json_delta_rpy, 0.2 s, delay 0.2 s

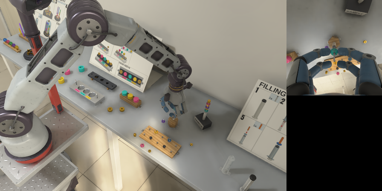R 648 485 899, 0 0 -100, 96 -27 0, 15, tips 18 -15 130, 18 16 131, -18 14 130, -18 -14 130. Camera 965 -155 1697, -43 57 -71, 79 62 2

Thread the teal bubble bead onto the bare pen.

{"arm": {"position": {"x": -0.9, "y": 0.1, "z": -5.7}, "grip": 0.11}}
